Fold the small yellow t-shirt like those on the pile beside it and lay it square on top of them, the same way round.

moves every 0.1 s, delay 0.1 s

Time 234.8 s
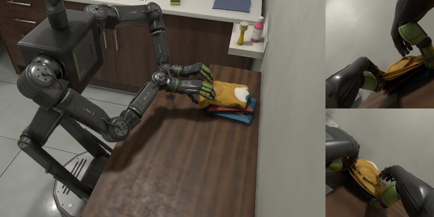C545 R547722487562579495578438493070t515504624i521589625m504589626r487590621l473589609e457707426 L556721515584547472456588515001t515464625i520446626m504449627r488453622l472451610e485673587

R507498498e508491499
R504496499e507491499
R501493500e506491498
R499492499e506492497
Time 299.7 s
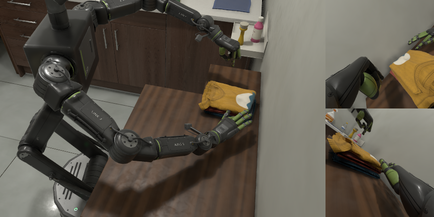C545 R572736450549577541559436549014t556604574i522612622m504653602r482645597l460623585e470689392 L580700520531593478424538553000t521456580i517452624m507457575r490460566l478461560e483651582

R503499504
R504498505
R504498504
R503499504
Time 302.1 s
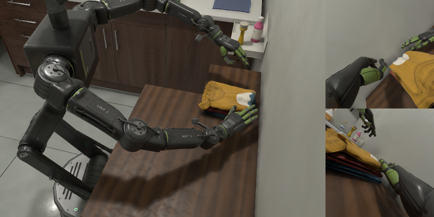C545 R580735457549577541559436549013t556604574i522612622m504653602r482645597l460623585e476688403 L580700521530593478424538553029t560409583i523364605m503366619r484393620l462424606e483651582

Lt496487491i504494493l495458484
Lt494497500i502497496m501495495r500489490l501486489
L498500497t497499501r500497497l502495495
L497505491500498500500l502496496e504481489
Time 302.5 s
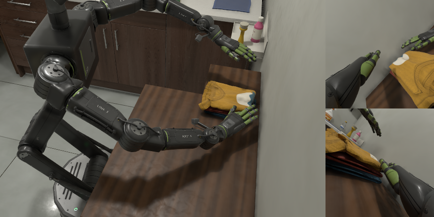C545 R580735457549577541559436549013t556604574i522612622m504653602r482645597l460623585e476688403 L580700520531593478424538553029t556396575i526357597m504347602r482356598l460379587e483651582

L495510485500496499500r500499499e510465477
L495511485500494499500m500500499
L495515485500493499500
L496513487500494498500e509481466
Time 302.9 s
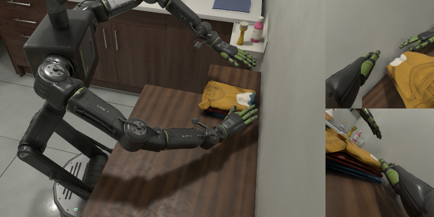C545 R580735457549577541559436549013t556604574i522612622m504653602r482645597l460623585e476688403 L579706514533592479421539547029t556396575i527357597m504347602r482355597l460377585e487635569

L496512489500495499500e506498482
L497510492500496500500e505506491
L496510492500496500500e505506490
L496511489500495499500e505506488
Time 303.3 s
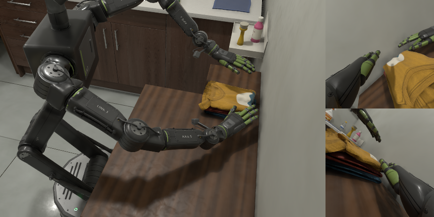C545 R580735457549577541559436549013t556604574i522612622m504653602r482645597l460623585e476688403 L578711510536592482418540541030t556396575i526357597m504347601r482355597l460377585e489634563

L495514485500494499500e507509485
L496517485500495500500e507512485
L497519488501497500500e506516489
L498519492501498500500e505518492
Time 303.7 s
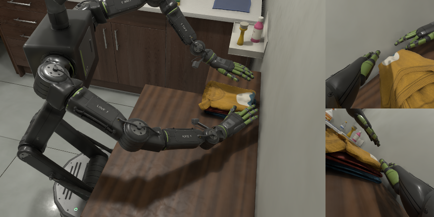C545 R580735457549576541559436549013t556604574i522612622m504653602r482645597l460623585e476688403 L577718504537591485416540536030t556396575i527357597m504347601r482355597l460377585e491638558

L498519493501498500500e505520493
L498518492e504521495
L498518492501499500500e504522495
L498513495e503516495
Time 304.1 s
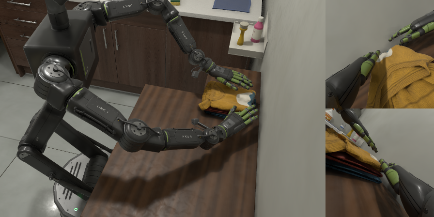C545 R580735457549577541559436549013t556604574i522612622m504653602r482645597l460623585e476688403 L577727500537592487415540534030t556396575i527357597m504347601r482355597l460377585e493646555

L498505498e501508498
L499500500500500500500e501503497
Le501502497
hold
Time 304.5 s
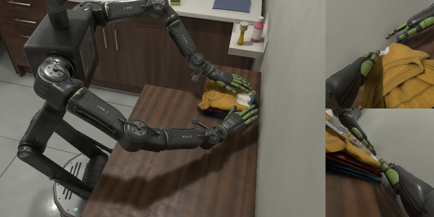C545 R580735457549577541559436549013t556604574i522612622m504653602r482645597l460623585e476688403 L577729500537592487415539534030t556396575i527357597m504347601r482355597l460377585e493648555

hold
L499499500
L499504500
L498509500e501516502
L498512501e500517503
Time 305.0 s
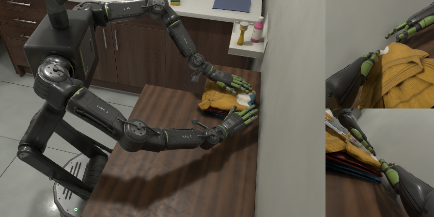C545 R580735457549576541559436549013t556604574i522612622m504653602r482645597l460623585e476688403 L577731500537592487415539534030t556396575i527357597m504347601r482355597l460377585e493651556

L499512501e501516501
L499511500e500517500
L498512501e499517502
L499511501m500500501e499517501
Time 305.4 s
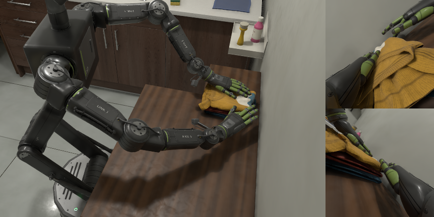C545 R580735457549576541559436549013t556604574i522612622m504653602r482645597l460623585e476688403 L577736500537592487415540534030t556396575i527356596m504346601r482355597l460377585e493657557

L499512501t500500499e499518500
L499508501500498501500r500501501e499512499
L499507502t499500500i500502503m500502502
L499506503501497502500i500503504m500502502r500501502
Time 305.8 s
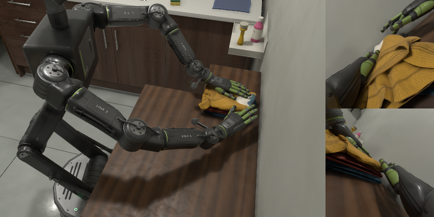C545 R579735457549576541559436549013t556604574i522612622m504653602r482645597l460623585e476688403 L577738500539591487415541533031t556396573i527354594m505345600r483354596l460377585e492662558

L499505503501497502500t499500502i500504505m500503503e501503496
L500505504501497502500m499503503r499502503e500505498
L500506505501496502500i499504505m498503503e500505497
L500506505501496502500i499505505m498503503r499502502e501504495
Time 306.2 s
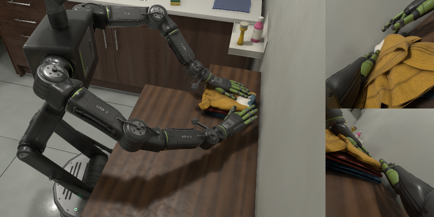C545 R579735457549576541559436549013t556604574i522612622m504653602r482645597l460623585e476688403 L578738500540591489414541530031t557396574i528355595m506346600r482355597l460377585e492663559

L500505505501496503500m498503504r500501501e501501495
L500506505501496503500t497500502i498505505m497503504r500501501e500504497
L500506505500496503500r500501500
L499506506500496503500m497504504
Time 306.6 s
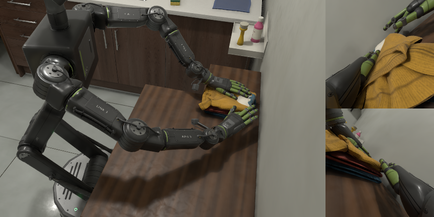C545 R579735457549576541559436549013t556604574i522612622m504653602r482645597l460623585e476688403 L578738501540591490413541526030t557396574i528356596m505346601r482356598l460377585e492665559

L500504507501496503500t497500502i497504505
L499497506
L498489505i496504505m496504504r500499500
L498483505r500499499
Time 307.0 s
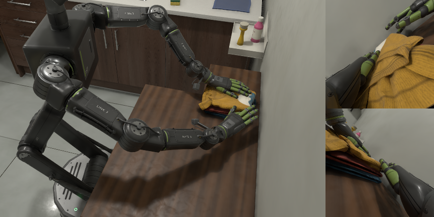C545 R580736457549577541559436549013t556604574i522612622m504653602r482645597l460623585e476688403 L578736502539592492412540524028t555396576i526358599m504348603r482356598l460377585e492662560

L497478503500499501500t499500500m498501502
L497476501t501500499i501499498m501499499
L497478500i502497496m502497497
L498487500t502500499
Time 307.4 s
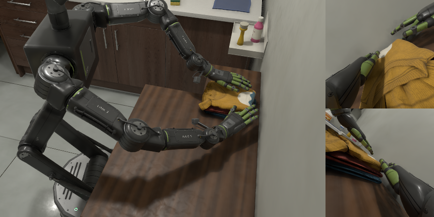C545 R580735457549577541559436549013t556604574i522612622m504653602r482645597l460623585e476688403 L577727503539592492411539524027t555396575i525359599m503348604r482356597l460377585e492655562

L499495501i501498498m501498498
hold
hold
L498499500
hold
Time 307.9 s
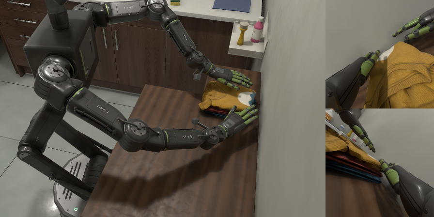C545 R580735457549577541559436549013t556604574i522612622m504653602r482645597l460623585e476688403 L577726503538592492411539524030t556396575i526357597m504346602r482355597l460377585e492654562

hold
R495499497 L499497501
R491498493 L498496502499500500500
R490498492 L498495502499501500500
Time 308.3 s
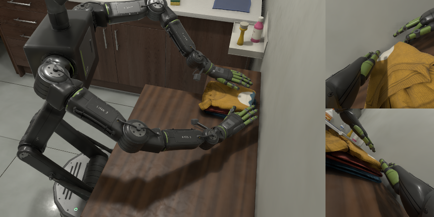C545 R578735456549577541559436549013t556604574i522612622m504653602r482645597l460623585e475688400 L577726504538592491411539523030t556396575i526357597m504346602r482355597l460377585e491653563

R490498492 L498494502
R490498492 L498494503499501500500
R489496493500501500500 L498495503
R482491496499504502500 L498495503
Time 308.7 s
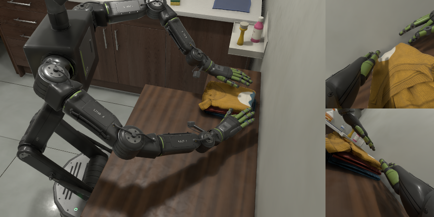C545 R574735452550577541559436549013t556604574i522612622m504653602r482645597l460623585e471688394 L577724505538592490411539524030t556396575i526357597m504346602r482355597l460377585e491652565

R474485498497508504500 L497494504500501500500
R470482499496509505500 L497493505500502500500
R469481500497509505500 L498492505500502500500
R469482500497510505500e491482480 L498493505500502500500
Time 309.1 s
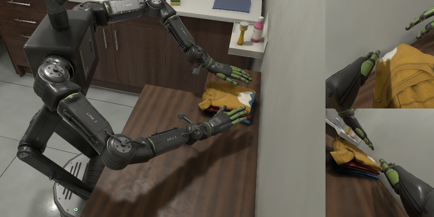C545 R562728451549581531569442543013t556604574i522612622m504653602r482645597l460623585e464683381 L576721506538592489412539526030t556396575i526357597m504346602r482355597l460377585e490650567

R472484500497509505500e493482484 L498494505
R483490500498505503500
R493497501
hold
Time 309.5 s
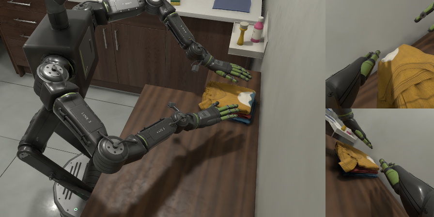C545 R554724451548585524576447538013t556604574i522612622m504653602r482645597l460623585e462679376 L576720507538592489412539527030t556396575i526357597m504346602r482355597l460377585e489649568

hold
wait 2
L499498501
R499498501 L499498502
hold
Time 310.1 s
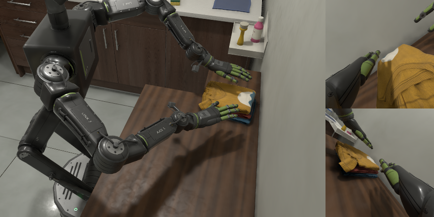C545 R555724451548585524575447538013t556604574i522612622m504653602r482645597l460623585e462678376 L576720507538592489412539527030t556396575i526357597m504346602r482355597l460377585e489649569

hold
R498499501 L499499500
hold
Ri501504498
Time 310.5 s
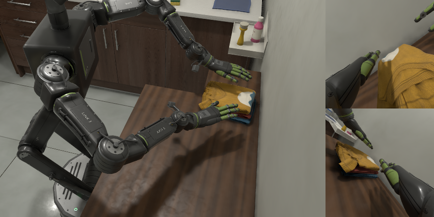C545 R554724451548585524575447538014t556604574i522612621m504653602r482645597l460623585e462679376 L576720508538592489412539527030t556396575i526357597m504346602r482355597l460377585e489649569

Ri502504498
hold
Ri502504498
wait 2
Ri500504498
hold
Ri500504498
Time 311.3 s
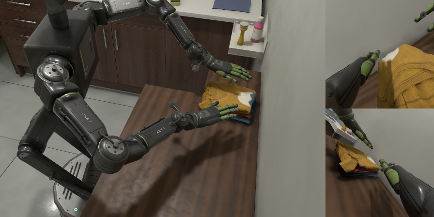C545 R554724451548585524575447538016t556604574i524617619m504653602r482645597l460623585e462679376 L576720508538592489412539527030t556396575i526357597m504346602r482355597l460377585e489649569

Ri500504498
Ri500504498
Ri501504498
Ri501503498
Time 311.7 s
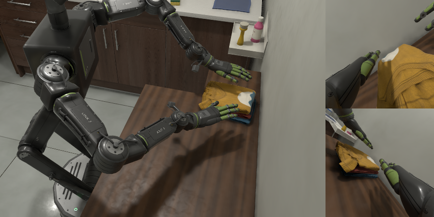C545 R554724451548585524575447538018t556604574i524622617m504653602r482645597l460623585e462679376 L576720508538592489412539527030t556396575i526357597m504346602r482355597l460377585e489649569

R494498505500503501500i501503498
R485497512499507504500i500504498 L499498501500501500500
R478495518498509505500 L498497502
R476494520498509505500i500503498 L498496503
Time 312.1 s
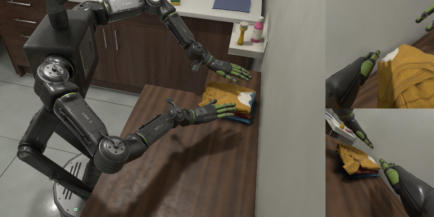C545 R549723455546587519581451532020t556604574i525625615m504653602r482645597l460623585e463679377 L576720508537592488412539528030t556396575i526357597m504346602r482355597l460377585e489649569

R476495520499509505500i500503497 L498496503
R476496519499510505500i500503497e511502513 L499497502
R477496519498510505500i500503497 L499497501
R477495519498510505500i500504497 L499497502500501500500
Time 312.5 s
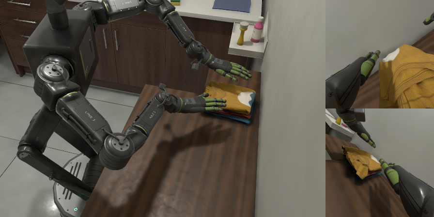C545 R539722463541590511588457520020t556604574i525625614m504653602r482645597l460623585e467681382 L576719509537592488412539528030t556396575i526357597m504346602r482355597l460377585e489648570

R477495519498510506500 L499497502
R476496519498510506500 L498497502
R477495519498509505500i501503497 L498497501
R477495519499509505500e514504527 L499497501
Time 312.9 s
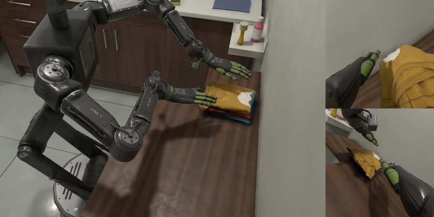C545 R529720471535594504593465508021t556604574i525627613m504653602r482645597l460623585e472684392 L576718509537592488413539529030t556396575i526357597m504346602r482355597l460377585e488647570

R481499516499508505500e512504525 L499497501
R490506511499506504500e507505519
R495512508500504503500
R497513507500503502500
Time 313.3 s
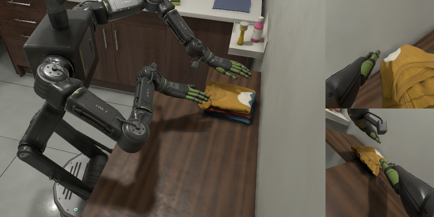C545 R523722477529596500596471499021t556604574i525627613m504653602r482645597l460623585e476686401 L576717510537592488413539529030t556396575i526357597m504346602r482355597l460377585e488647571

R496513507500503502500
R497512507500503502500
R497509505
hold
